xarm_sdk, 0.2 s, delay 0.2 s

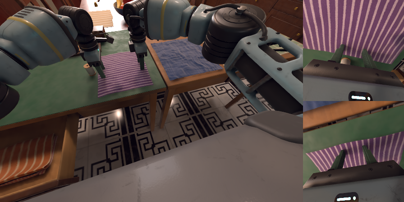R 680 -101 796, 0 1 -100, -100 1 0, 53. L 679 96 795, 0 1 -100, -100 0 0, 55. Base. Camera 226 -21 1139, 52 -16 -84, -30 -96 0
right.set_servo_cartesian([680.3, -101.4, 795.8, -179.9, 0.4, -90.6])
right.set_gripper_position(412)
left.set_servo_cartesian([679.1, 96.1, 794.5, 179.8, 0.3, -90.2])
left.set_gripper_position(422)
base.move(0.0, 0.0, 0.0)

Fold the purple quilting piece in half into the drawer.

right.set_servo_cartesian([680.1, -101.4, 789.5, -179.9, 0.4, -90.6])
left.set_servo_cartesian([679.1, 96.0, 789.4, 179.8, 0.3, -90.2])
base.move(-0.1, 0.1, 0.0)
